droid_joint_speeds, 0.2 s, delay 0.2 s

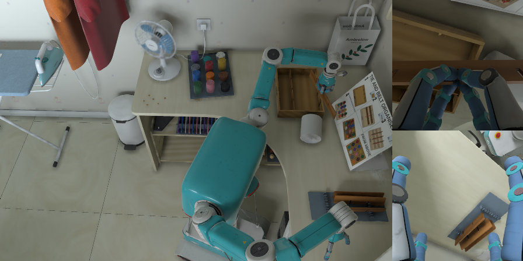R joints 125 51 -93 84 -56 92 134, 480 -144 294, 0 0 -100, -21 98 0, 126, tips 0 -73 123, 72 0 123, 0 72 123, -72 0 123. L joints 80 121 -85 90 -70 86 -23, 290 672 172, -1 0 -100, 99 -14 -1, 4, tips 0 8 122, 8 0 123, 0 -9 123, -9 0 123. Torso joints 322. Base. Camera 317 -710 1621, -30 50 -81, 90 43 -7

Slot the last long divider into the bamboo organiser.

[0.00, 0.00, 0.00, 0.00, 0.00, 0.00, 0.00, 0.00, 0.000, 0.000, 0.000, 0.000, 0.000, 0.000, 0.000, 0.000, 0.000, 0.000, 0.000, 0.000, -0.17, -0.09, -0.35, -0.69, 0.22, -0.23, -1.22, 1.00, 0.000, 0.000, 0.000, 0.000, 0.000, 0.000, 0.000, 0.000, 0.000, 0.000, 0.000, 0.000, 0.000, 0.000, 0.000, 0.00]
